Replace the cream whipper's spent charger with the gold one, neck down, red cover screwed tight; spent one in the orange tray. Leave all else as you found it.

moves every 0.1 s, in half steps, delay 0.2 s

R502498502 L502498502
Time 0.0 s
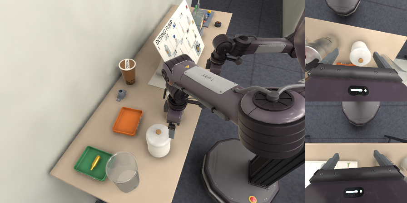C551 R570672424500600500469500405110e659629435 L518661355500600500469500405110e548563294

hold
Re498500478
R502500500e498500466
Re495500468
Re493500471
Re489500469
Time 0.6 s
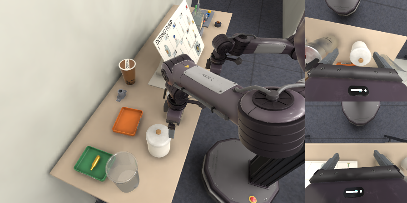C551 R570672424500600500469500405110e659629430 L518661355500600500469500405110e548563294

Re487498468
Re485498468
Re483498470
R502498502500500500490e481498471 L504498501
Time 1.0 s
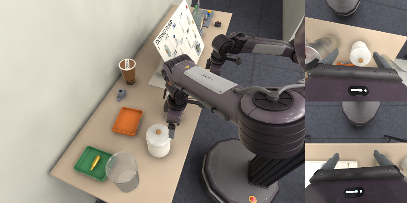C551 R570672424500600500469500405110e657629423 L518661355500600500469500405110e548563294

R498494502499496506500e491498479 L516500501503502506500
R497492505498492512500 L531502501508506513500
R495486507495488521500 L551502502511510518500
R491482510495486529500 L570502505516512526500
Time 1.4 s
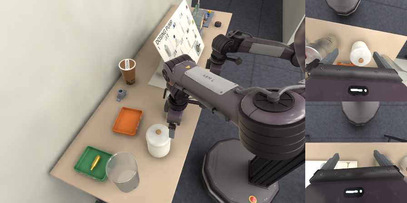C551 R569672424498600500470499405106e656629419 L519661355499600501468501405110e548563293

R489480510493484532500 L576504506519514529500
R489478510493482532500 L576504506521514529500
R485478509493482534500 L576504506521514529500
R485480509493482534500 L576504506521514529500
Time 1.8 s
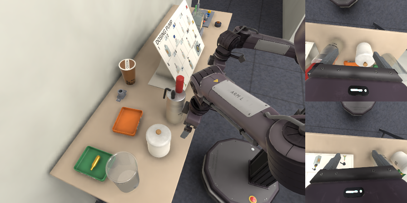C551 R567668426476597493483489402100e664628421 L534662356479596516458505409110e561565275

R489480508495484529500e527496526 L570502507518512525500
R491480508494486525500e522496537 L560500506516510522500
R493484507496486523500 L556500507516510522500e544512474
R494482503497488519500 L554500505514512522500e538524484
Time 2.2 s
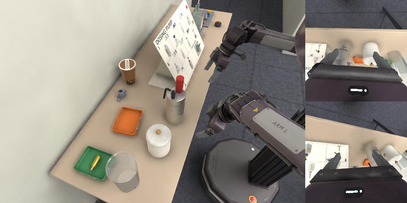C551 R563663427456588485500483401100e671627428 L550663357463587532448509415110e575566264

R497476496498490512500 L555502503514510522500e527534492
R500470488499488508500e490502500 L557500503516510524500e516544501
R505462479502488502500e470508489 L565500503519512529500
R504458473504488499500e448514492 L563498504517512530500
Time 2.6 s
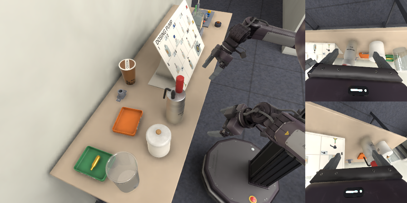C551 R562658427447582479511482402100e672627429 L563664358453577544440509420110e581573262

R500464474504492497500e445514572 L545498501511508520500e515542508
R503474479505496493500e445500657 L529498503508506513500e516526501
R503476481505496493500e427470700 L525498506506504511500e513520504
R510486488502496489500e414434705 L525498506506504509500e513520504
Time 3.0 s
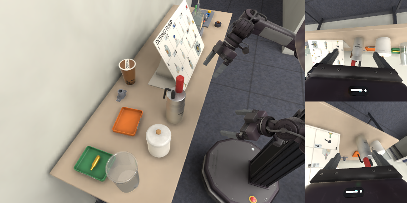C551 R562650420449583477518484403100e662628445 L574664357445563555433506426110e584582264

R516490489502498488500e405418665 L525500502506504509500e512518502
R517488491504498489500e404414619 L524498500508504509500e513518504
R514484486504498489500e401410589 L526498498508504509500e514518502
R512482486504498489500e400404567 L526500500506504509500e515518504
